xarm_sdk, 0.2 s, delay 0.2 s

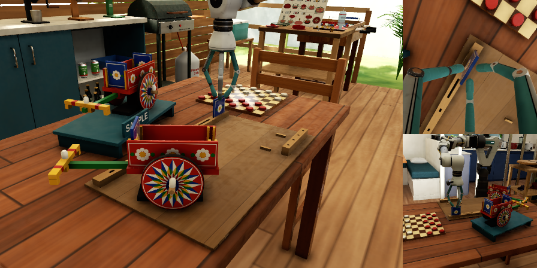R 664 -475 93, -1 0 -100, -100 -7 1, 25, tips 0 -19 199, 17 10 199, -16 9 200. Base. Camera 75 372 410, 56 -72 -41, -78 -62 2
arm.set_servo_cartesian([664.1, -475.2, 92.6, 179.6, -0.1, -86.0])
arm.set_gripper_position(123)
arm.move_thumb(0.0, -19.1, 199.2)
arm.move_index(16.8, 9.9, 199.4)
arm.move_middle(-16.0, 9.2, 199.8)
base.move(0.0, 0.0, 0.0)

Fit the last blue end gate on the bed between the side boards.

arm.set_servo_cartesian([664.3, -475.0, 78.1, 179.7, -0.2, -86.0])
arm.set_gripper_position(122)
arm.move_thumb(0.0, -18.8, 199.9)
arm.move_index(16.9, 9.9, 199.4)
arm.move_middle(-15.7, 9.1, 199.5)
